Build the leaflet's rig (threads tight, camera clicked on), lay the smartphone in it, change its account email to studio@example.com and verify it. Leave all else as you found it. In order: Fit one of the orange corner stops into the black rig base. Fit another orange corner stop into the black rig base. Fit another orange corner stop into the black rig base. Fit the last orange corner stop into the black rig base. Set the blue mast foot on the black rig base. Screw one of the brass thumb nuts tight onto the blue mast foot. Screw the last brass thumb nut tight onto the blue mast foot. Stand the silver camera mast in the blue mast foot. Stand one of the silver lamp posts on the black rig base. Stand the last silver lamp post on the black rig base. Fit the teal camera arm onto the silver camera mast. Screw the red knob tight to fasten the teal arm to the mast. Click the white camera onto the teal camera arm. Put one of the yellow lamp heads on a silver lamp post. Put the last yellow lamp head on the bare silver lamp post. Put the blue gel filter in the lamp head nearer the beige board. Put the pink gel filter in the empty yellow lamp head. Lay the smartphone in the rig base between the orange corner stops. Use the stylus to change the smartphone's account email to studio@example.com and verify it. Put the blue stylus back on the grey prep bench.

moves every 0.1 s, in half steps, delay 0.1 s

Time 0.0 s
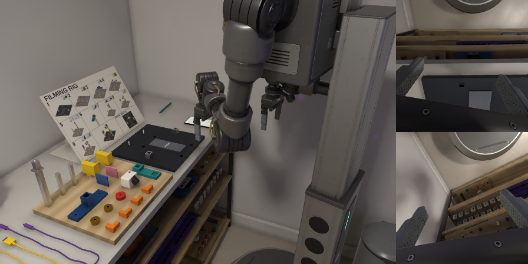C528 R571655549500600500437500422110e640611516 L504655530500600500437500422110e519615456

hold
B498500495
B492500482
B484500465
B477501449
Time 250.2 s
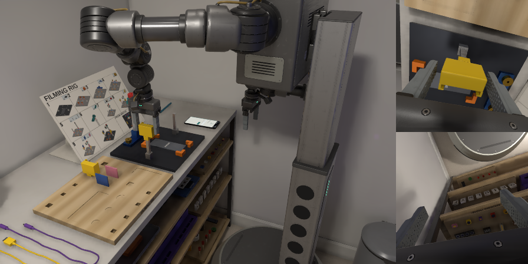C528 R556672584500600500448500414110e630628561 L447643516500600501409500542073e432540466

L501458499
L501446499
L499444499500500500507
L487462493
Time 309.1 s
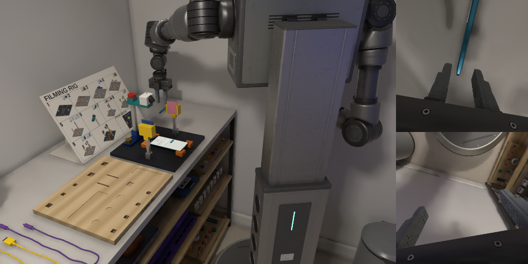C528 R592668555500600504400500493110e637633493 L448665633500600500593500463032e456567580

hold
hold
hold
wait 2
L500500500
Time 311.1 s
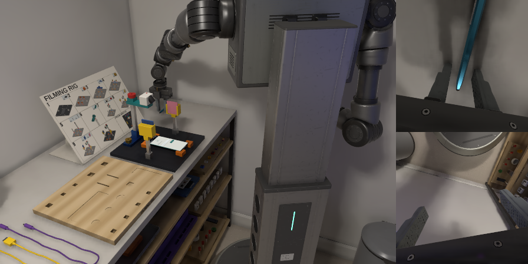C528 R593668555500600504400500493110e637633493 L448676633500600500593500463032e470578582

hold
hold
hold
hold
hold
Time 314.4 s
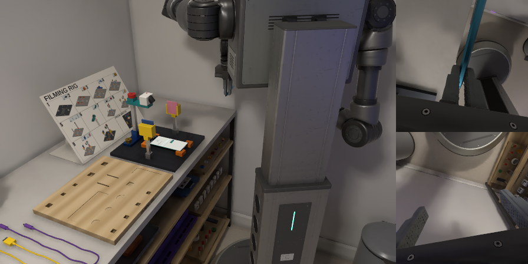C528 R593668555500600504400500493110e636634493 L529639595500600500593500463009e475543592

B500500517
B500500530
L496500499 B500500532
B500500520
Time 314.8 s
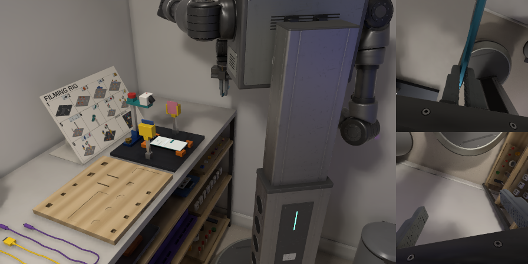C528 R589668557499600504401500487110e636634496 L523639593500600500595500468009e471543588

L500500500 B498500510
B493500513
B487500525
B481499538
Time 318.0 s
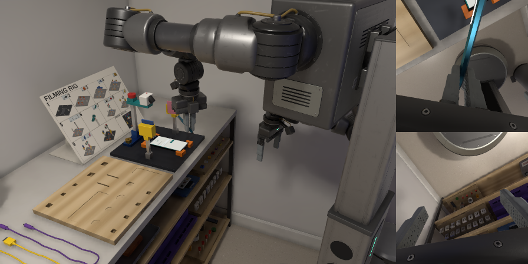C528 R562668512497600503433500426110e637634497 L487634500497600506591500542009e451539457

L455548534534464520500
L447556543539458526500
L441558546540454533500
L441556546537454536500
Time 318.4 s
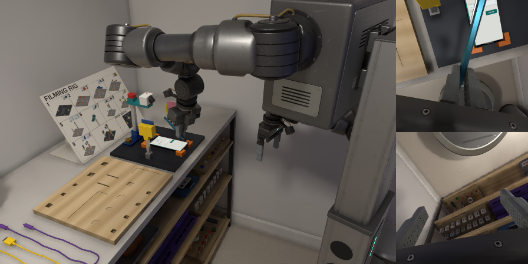C528 R562668512497600503433500426110e637634497 L477644508477594527576500565009e450549455

L447552540532460536500
L453544532525464532500e549558550
L466532522519472526500
L478520515512482519500
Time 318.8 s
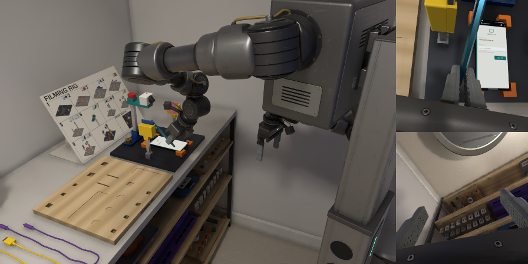C528 R562668512497600503432500426110e637634497 L466654516448578534555500584009e458562463

L490510507505492511500
hold
hold
L500500500
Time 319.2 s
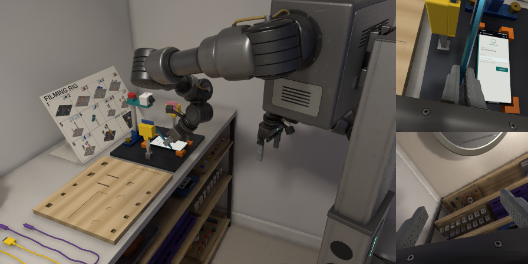C528 R562668512497600503433500426110e637634497 L464656517441573534550500587009e462567467

L499502504
L493504521501498504500
L486506541505498509500
L480510558507500513500
L477510569508500514500
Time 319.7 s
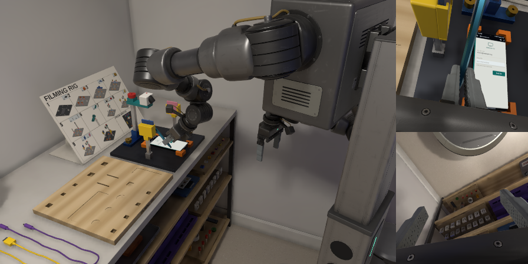C528 R562668512497600503432500426110e637634497 L462657522438571535549500587009e465568470

L477510572508500514500
L479510567508500514500
L483508555508500511500
L489506538505500509500
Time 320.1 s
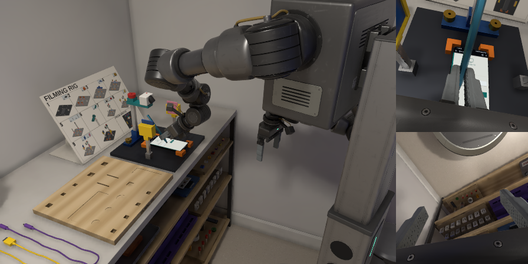C528 R562668512497600503432500426110e637634497 L457660536431562538549501587009e473571477

L494506520
L498508507501500501500
L500514500e500512494
L500514500e499518490
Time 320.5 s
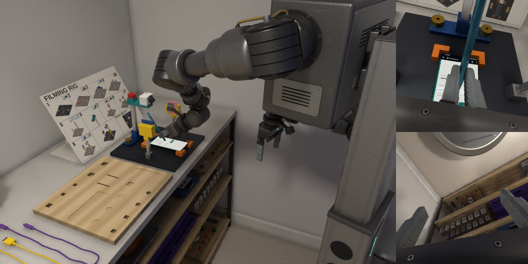C528 R562668512497600503433500426110e637634497 L456661542429558539548500588009e477573479

L499500499e493504493
L504490499
L521488505499500496500
L542494509495500491500
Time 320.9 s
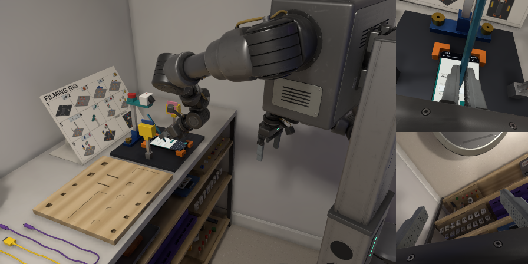C528 R562668512497600503433500426110e637634497 L456662541429558539548500588009e476574478

L563498511493500487500
L573498513492500486500
L576498513492500486500
L573500513492500486500
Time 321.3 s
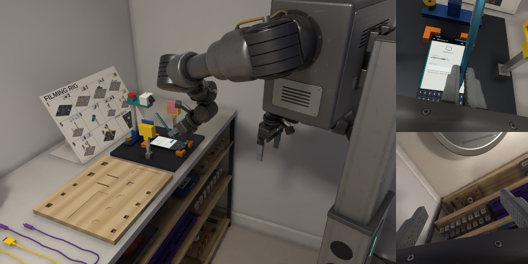C528 R562668512497600503433500426110e637634497 L468661544434565537548500587009e479575480

L559500510493500487500
L544498508495500491500
L523498503
L507500502
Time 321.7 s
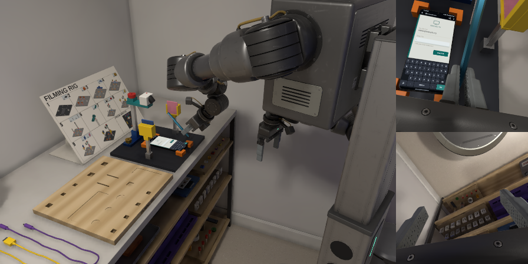C528 R562668512497600502432500426110e637634497 L481661546440573533549500587009e485577484

hold
hold
L460506458
L424512421500502500500e412488440
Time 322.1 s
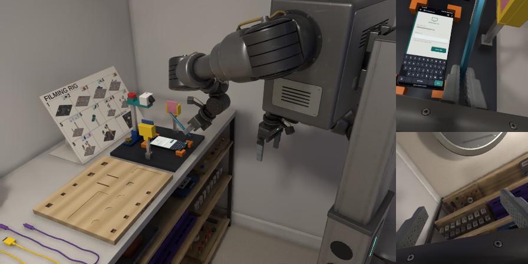C528 R562668512497600502433500426110e637634497 L481661546440573533549500587009e486577484

L421512418501502499500
L445508442
L472510471
L493512493
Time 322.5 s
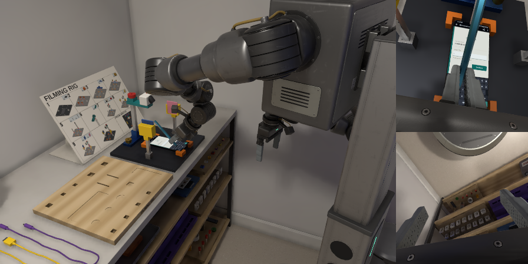C528 R562668512498600503433500426110e637634497 L467663531441573534549499587009e471575473

L503502503
L501490501
L497488511
L495494524
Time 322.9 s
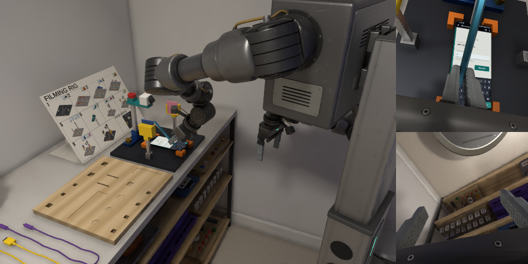C528 R562668513497600502433500426110e637634497 L467663531441573534549500587009e469575472

L499500525
L502504520
L501510510
L500512503
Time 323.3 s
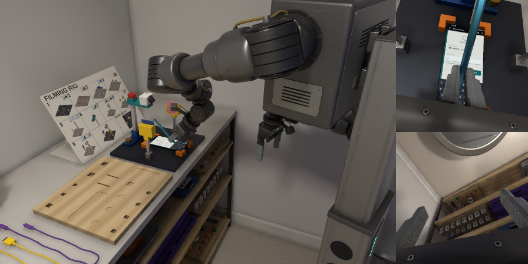C528 R562668513497600502432500426110e637634497 L466663536441573534549500587009e472574474

L499502499
L501490501
L507490513
L511498523
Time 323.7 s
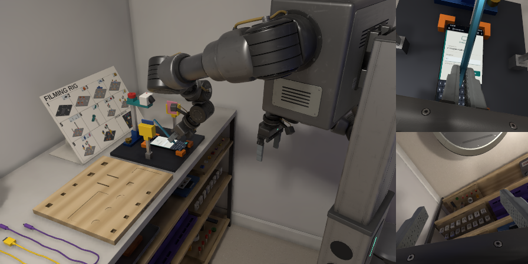C528 R562668512497600503433500426110e637634497 L466663536441573534549500587009e472574474

L508508517
L503512506
L500502500
L500490497
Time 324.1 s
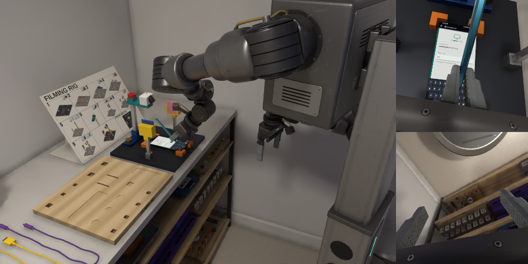C528 R562668512497600503433500426110e637634497 L468664539440573534549500587009e475575476

L498488483
L496494467
L498500466
L498504474
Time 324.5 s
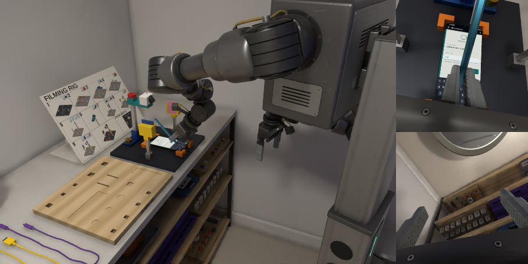C528 R562668512497600502433500426110e637634497 L467662535441573534549500587009e472575474

L499510487
L500514497
L501502501
L501490504
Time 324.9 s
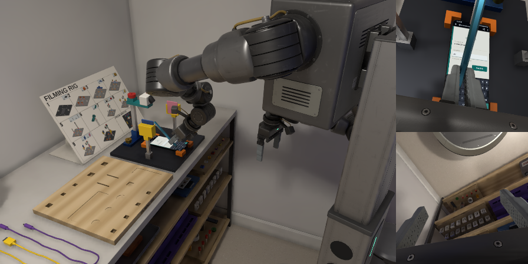C528 R562668512497600503432500426110e637634497 L467664532441573534549500587009e471576472

L502488523
L506494538
L508500540
L506504530
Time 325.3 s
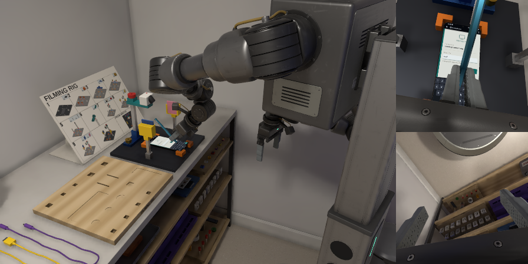C528 R562668512497600503432500426110e637634497 L468662538441573534549500587009e473575475

L502510517
L500512506
L499500499
L500490497
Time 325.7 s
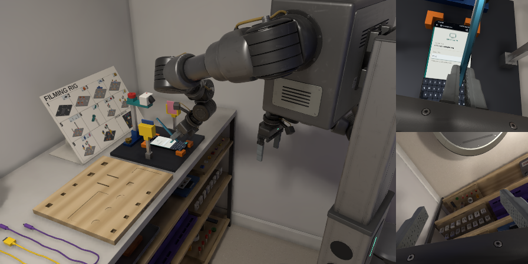C528 R562668512497600503433500426110e637634497 L469664541441573534549500587009e476576477

L501490507
L505498511
L505508509
L503512503
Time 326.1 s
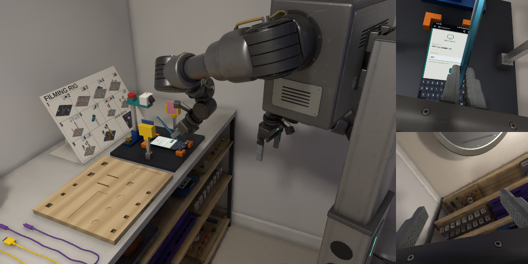C528 R562668512497600503433500426110e637634497 L469663542441573534549500587009e476575478

L500502500
L499490493e496490501
L499488459
L503494425
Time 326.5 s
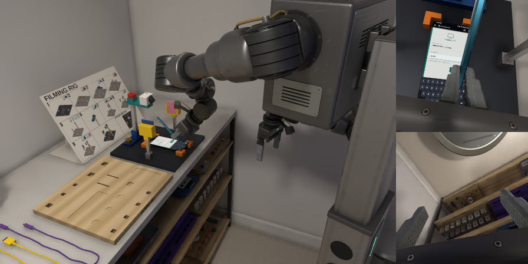C528 R562668512497600502433500426110e637634497 L469663541441573534549500587009e477575478

L502500424
L498504443
L499512470
L500514492
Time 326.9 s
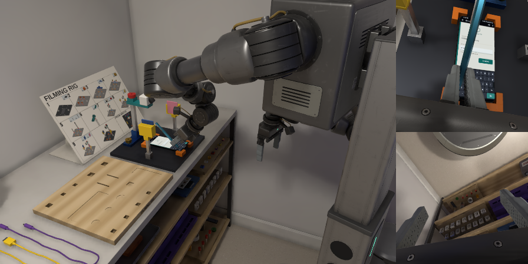C528 R562668512497600503432500426110e637634497 L469663527441573534549499587009e469576471

L501502501
L499490504
L486486517
L475492526
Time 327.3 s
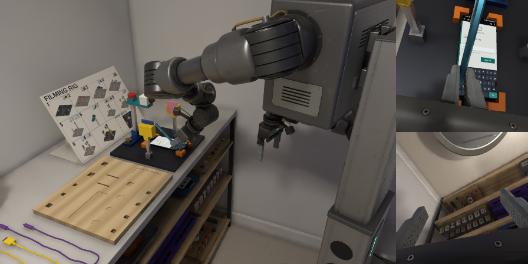C528 R562668512497600502433500426110e637634497 L469663527441573534549500587009e469577470

L477500528
L483506522
L491510511
L497512503
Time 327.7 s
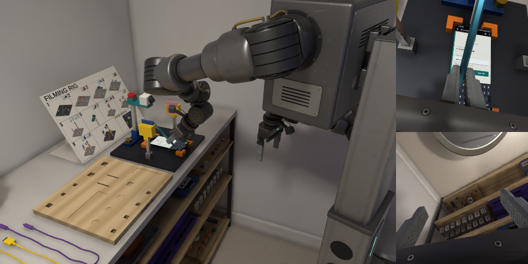C528 R562668512497600502433500426110e637634497 L465663533441573534549500587009e469574472

L499500499
L503490497
L511488497
L523494495
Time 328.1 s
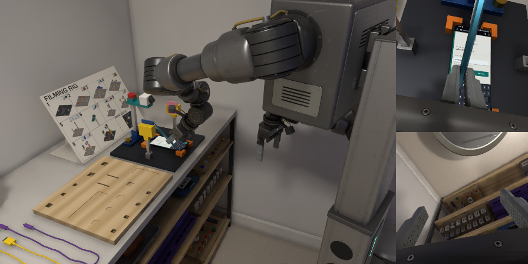C528 R562668512497600503433500426110e637634497 L465663532441573534549500587009e469574472

L524500493
L517504495
L509510497
L503514500
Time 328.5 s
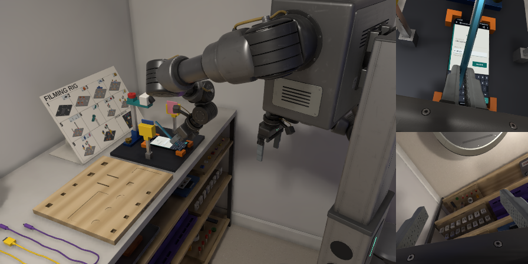C528 R562668512497600503433500426110e637634497 L469663531441573534549500587009e470576472

L500502500
L500488500
L499488501
hold
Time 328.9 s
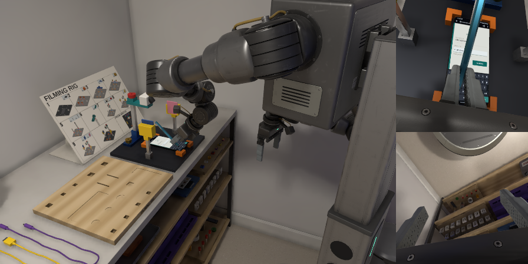C528 R562668512497600503433500426110e637634497 L469663531441573534549500587009e471576472

hold
L489500491
L478502485500498500500
L480508488
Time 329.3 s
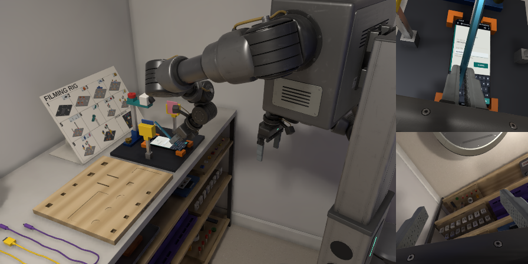C528 R562668512497600502433500426110e637634497 L468663530441573534549500587009e470576472

L493512496
L500502500
L506488506
L519486529e522494526
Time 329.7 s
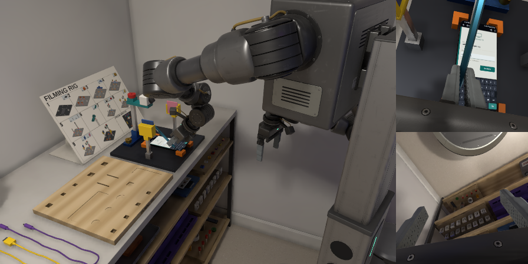C528 R562668512497600503433500426110e637634497 L466664529440573533548500587009e469576470

L537494550e546500545
L537500550
L529506539
L512510519
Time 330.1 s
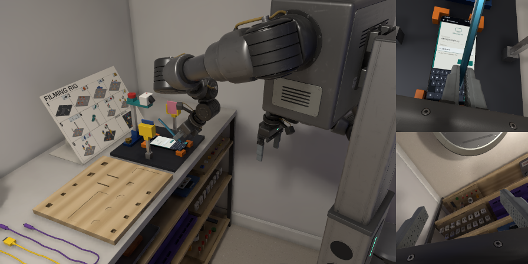C528 R562668512497600502432500426110e637634497 L472663538440573533548500588009e476576477

L504512504
L500502497
L499488501
L490486513
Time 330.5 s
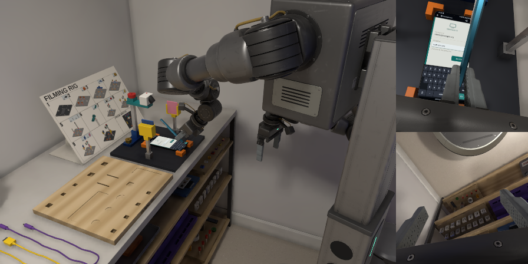C528 R562668512497600503433500426110e637634497 L473664540440573533548500587009e478577478

L485492522
L485500522
L487504515
L493510507
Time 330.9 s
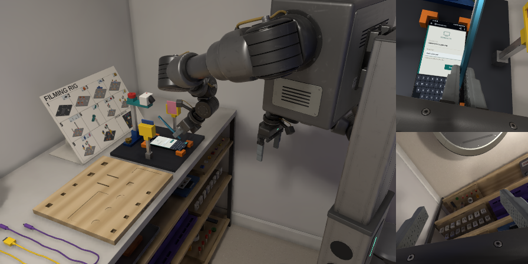C528 R562668512497600502432500426110e637634497 L471663544440573533548500588009e479575480

L499512501
L501502499
L501488499
L507488493
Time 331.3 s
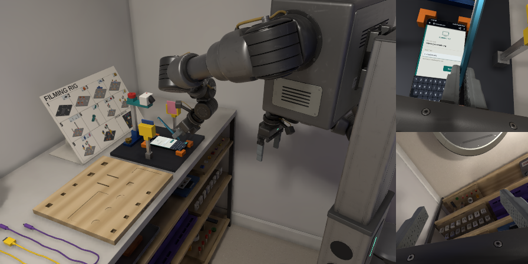C528 R562668512497600503433500426110e637634497 L470664544440573533549500587009e479576480

L512498489
L509510489
L501514496
L500502500
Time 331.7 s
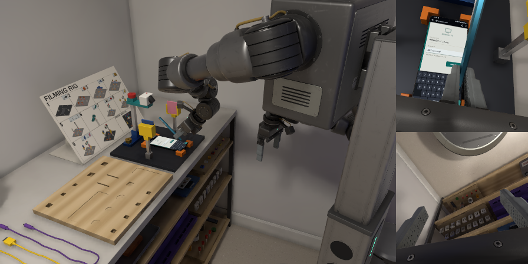C528 R562668512497600503433500426110e637634497 L472664542440573533548500587009e479576479

L499488496
L481488474
L464494454
L464500451
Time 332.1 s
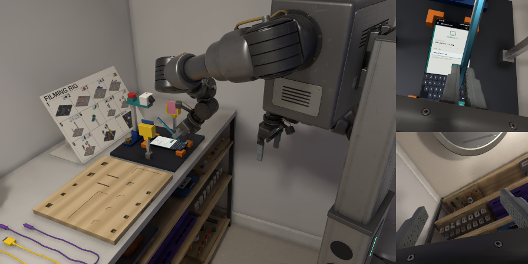C528 R562668513497600502433500426110e637634497 L469662539440573533548500587009e476576478

L474504464
L488510484
L497512497
L501502499
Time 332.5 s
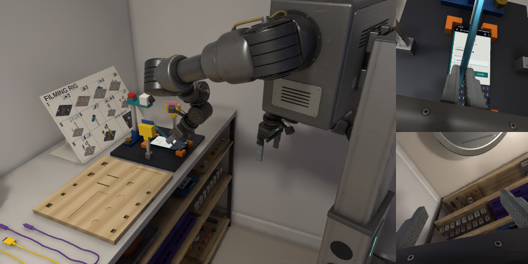C528 R562668512497600503432500426110e637634497 L465664533440573533548500588009e470575472

L506488503
L525488512
L546494522e536506532
L550500524
